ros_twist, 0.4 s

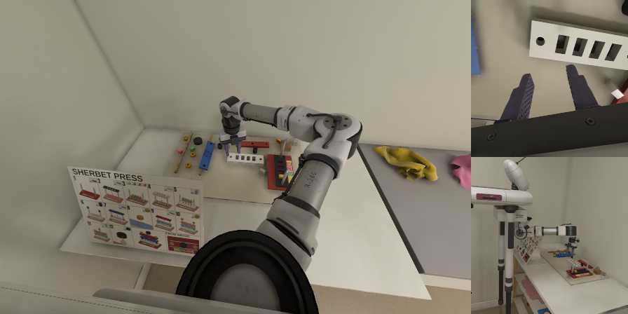R 750 82 896, -9 -4 -100, 40 -92 1, 43. Base. Head 7 50. Camera 247 9 1463, 64 8 -77, 12 -99 0

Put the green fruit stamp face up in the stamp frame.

twist: {linear: {x: 0.061, y: 0.221, z: -0.009}, angular: {x: 0.05, y: -0.07, z: 0.37}}
gripper: {position: 0.043}
cmd_vel: {linear: {x: 0.000, y: 0.000}, angular: {z: 0.000}}
head: {pan: 0.00, tilt: 0.00}
